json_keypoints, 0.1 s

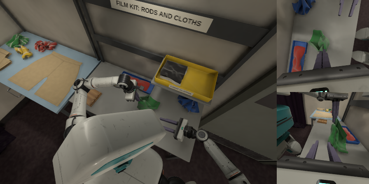R 354 -102 135, 3 91 -42, 100 -4 0, 39. L 429 99 177, 17 -23 -96, -95 -29 -10, 2. Base. Camera 79 -79 973, 44 22 -87, 44 -90 -1
{"right": {"points": [350.3, -210.7, 185.8, 325.0, -100.9, 135.1, 383.9, -103.3, 134.8]}, "left": {"points": [408.3, 127.5, 292.0, 418.3, 96.2, 176.0, 439.2, 102.6, 178.2]}, "base": [0.0, 0.0, 0.000]}

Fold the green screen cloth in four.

{"right": {"points": [350.2, -210.9, 185.7, 325.0, -101.1, 135.0, 383.8, -103.5, 134.7]}, "left": {"points": [407.3, 130.6, 338.6, 411.3, 118.7, 218.9, 431.6, 118.1, 221.3]}, "base": [-0.1, 0.0, 0.000]}
